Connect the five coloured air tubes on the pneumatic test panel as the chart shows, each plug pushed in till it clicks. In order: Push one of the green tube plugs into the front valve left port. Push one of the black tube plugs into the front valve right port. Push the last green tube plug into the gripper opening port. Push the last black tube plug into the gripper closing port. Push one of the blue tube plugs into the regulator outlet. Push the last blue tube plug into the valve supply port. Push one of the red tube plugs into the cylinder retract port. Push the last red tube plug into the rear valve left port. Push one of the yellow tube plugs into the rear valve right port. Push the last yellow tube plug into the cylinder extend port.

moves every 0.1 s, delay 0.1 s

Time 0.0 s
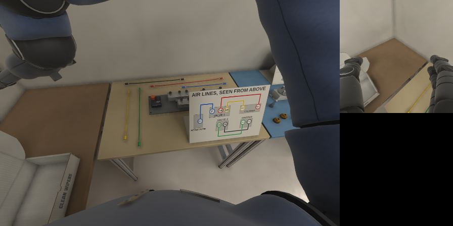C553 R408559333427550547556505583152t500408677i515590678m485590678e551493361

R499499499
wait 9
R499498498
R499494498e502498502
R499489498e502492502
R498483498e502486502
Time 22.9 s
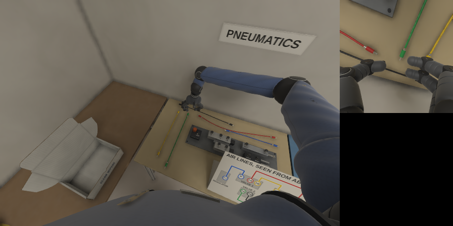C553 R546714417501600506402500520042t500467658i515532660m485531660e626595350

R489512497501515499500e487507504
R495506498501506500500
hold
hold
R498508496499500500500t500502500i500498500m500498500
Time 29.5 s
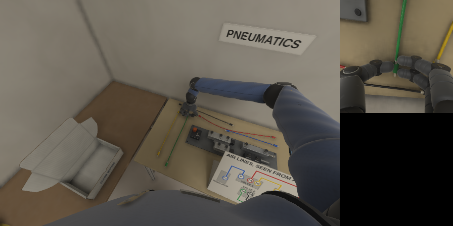C553 R542729415503599511405500532005t500484658i515511659m485513660e622602349

R498488499t500511494i500492496
R499487499m500489495
R499490499
R499494499t500512494
hold
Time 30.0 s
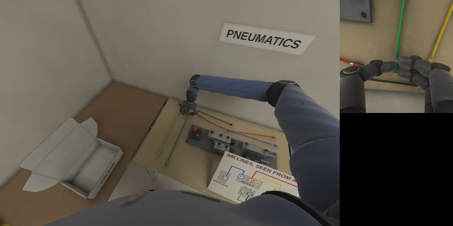C553 R542725415503599511405500532005t500484658i515511660m485513660e623601349

hold
Rt500512493i500491495m500488494
hold
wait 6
R505489493498501501500e506493500
R511479486495503502500
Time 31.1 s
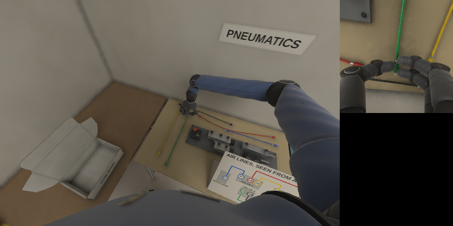C553 R542725415503599511405500532005t500485659i515511660m485513661e624599349

R521472476494505504500t500513492i500490495m500487494
R528473467493507506500t500515491i500488494m500486493
R534472464492508507500t500516490i500487493m500484492
R534470466492508508500t500517489i500486492m500484491
R534468468489509509500m500483491e543477474
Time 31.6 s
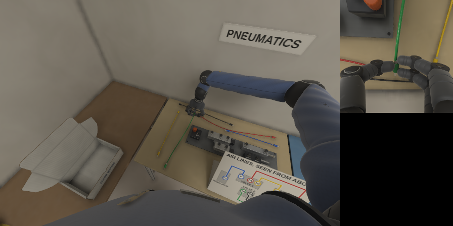C553 R555711401495600500409495542004t500485659i515511661m485513661e645593338

R533467469485509511500t500518488e538468479
R531467471481509512500e530461486
R531469469478509513500e524462489
R530473466477509513500e521467488
R530479460477508514500e521478483
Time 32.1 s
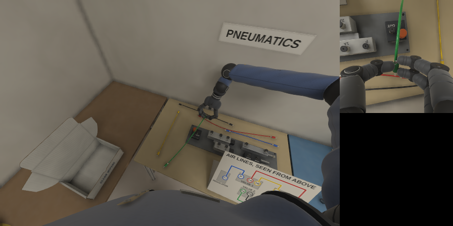C553 R571696385474593475419493558004t500485659i515511661m485513661e661575329

R530486455478508514500e521492479
R528491452479509514500e520496479
R525496450479509514500e518502477
R524499449480509515500e518510474
R521503451482510517500e518518470
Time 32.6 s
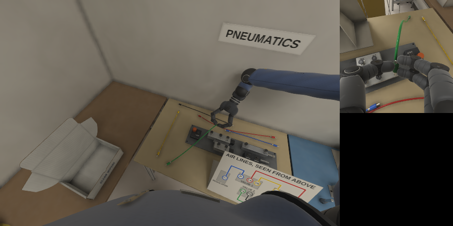C553 R583690364451573453429498571004t500485659i515511661m485513662e671572319

R519506454483511519500e515521471
R513509464484512520500
R507511476486512520500
R500517489487511519500
R496524497489510518500
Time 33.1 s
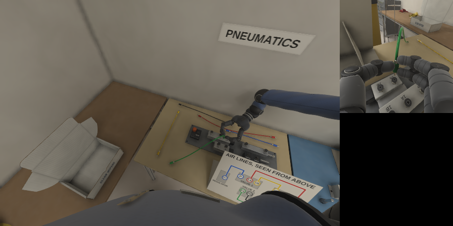C553 R590693345423538449445500583004t500485659i515511661m485513662e678582305

R495526500493507513500
R496522500497504507500
R497512499
hold
hold
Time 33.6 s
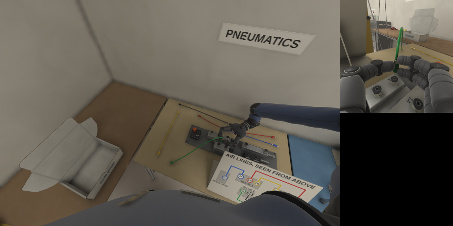C553 R589703344413517455454500589004t500485659i515511661m485513662e671595309

hold
hold
hold
R498499499
hold
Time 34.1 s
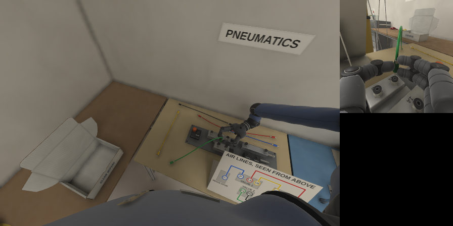C553 R589703344413517455454500589004t500485660i515511661m485513662e671595309

hold
hold
hold
R498504498
R498509497
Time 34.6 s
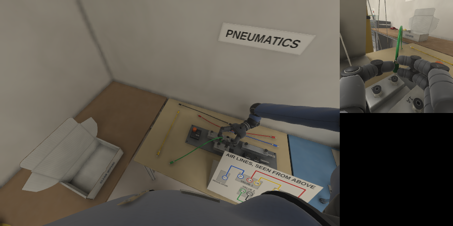C553 R589703344413517455454500589004t500485660i515511661m485513662e671595309

R496509497
R495506497
R495504496
R496503496
R496504497
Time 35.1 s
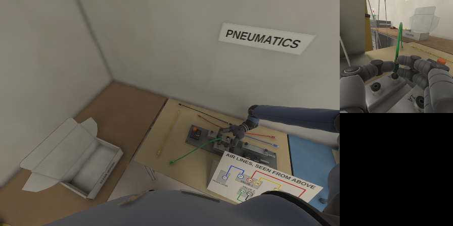C553 R588707344413517455454499589004t500485659i515511661m485513662e669598310

R497504498
R497503498
R497504498
hold
hold
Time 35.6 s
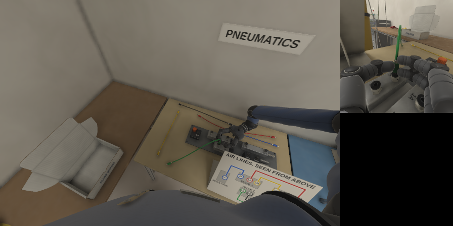C553 R588709344413517455454500589004t500485659i515511661m485513662e668599311

hold
hold
R497500497t500516489i500488491m500485491
R497499497t500507494i500496495m500494495
R496498497501500500500t500497499i500506498m500503498
R494497496502500501500t500493500i500509499m500507499
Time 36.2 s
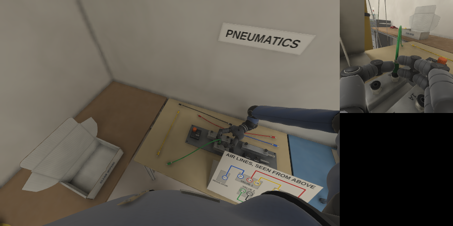C553 R587709344413518455454499589005t500485658i515512659m485514660e669599310

R494496496t500493501i500510501m500508500
R494496497501500501500i500506501m500505501
R496497498501500501500t500499500i500502500
hold
R499498499
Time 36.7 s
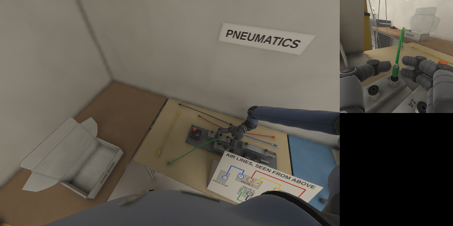C553 R586708343412517455454497589020t500478659i515520660m485521660e670599309

R499498499
hold
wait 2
R499499498
hold
hold
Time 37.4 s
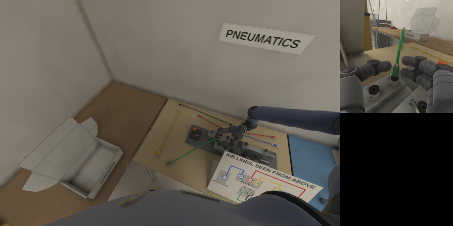C553 R586708343412517455454497589019t500478659i515520660m485521661e670599309

R498498498
hold
hold
Rt500506500i500495500m500494500
hold
Rt500505500i500495500m500494499
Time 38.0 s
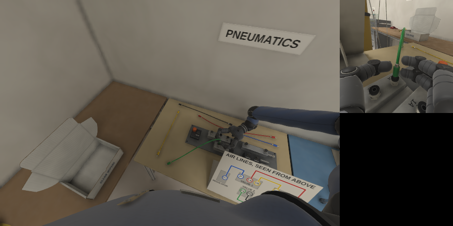C553 R586708343412517455454497589014t500481659i515518660m485518661e670599308

Rt500503500i500495500m500499499
Rt500498499i500495500
Rt500498499i500495500
Ri500495500
Ri500495500
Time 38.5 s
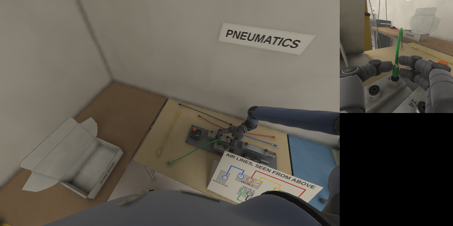C553 R586708343412517455454497589010t500481659i515511660m485516660e670599308

Ri500494500
Ri500494499
Ri500494499
Rt500505498i500496497m500497499
Rt500512494i500492494m500492496
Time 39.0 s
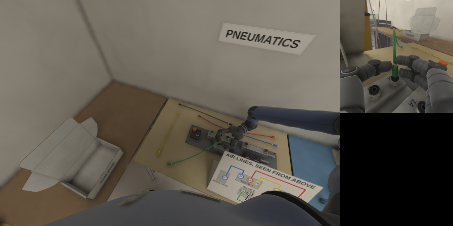C553 R586708343412517455454497589008t500481659i515507661m485515660e670599308

R499499499t500517491i500488492m500488494
R500501500t500517490i500486492m500488494
R500503501
R499505501t500516490m500488494
R499506500t500516491
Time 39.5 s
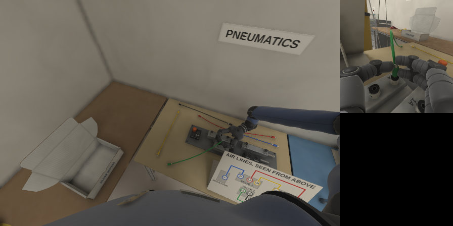C553 R586709343412517455454497589003t500484658i515506659m485513659e669600309

R500507498
R500507497
R500506498
R499507498
hold
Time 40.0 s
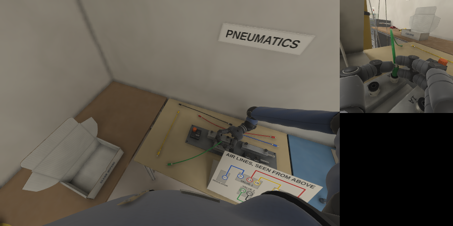C553 R586710344412517455454497589003t500484658i515506660m485513659e668601311

hold
R499503498
R499500498
R499499498
R499498498
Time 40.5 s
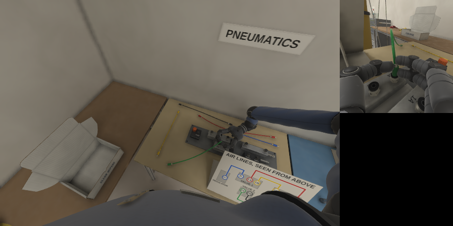C553 R586710343412517455454497589003t500484658i515506660m485513659e669600310

hold
hold
Rt500514492i500489494m500491495
Rt500502497i500503498m500502499
Rt500488500i500519500m500513501
Rt500483502i500517500m500517501
